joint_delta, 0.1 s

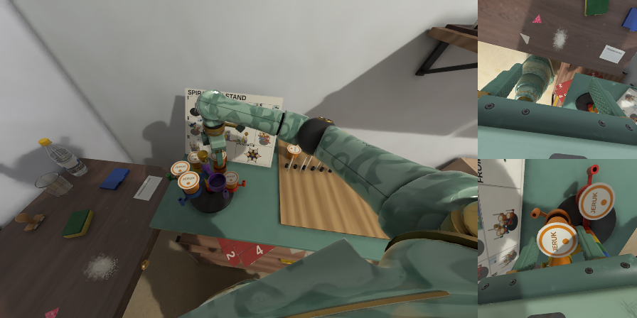R joints 74 19 -70 77 108 -120 9, 534 -102 136, 0 0 -100, -100 9 0, 60. L joints 112 78 -83 116 -130 141 -131, 361 387 346, 0 0 -100, 89 -45 0, 110. Torso joints 381. Base. Camera 125 -28 576, 62 -24 -75, -36 -93 0

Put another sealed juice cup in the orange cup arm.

R501501499500501500504496 B500500500
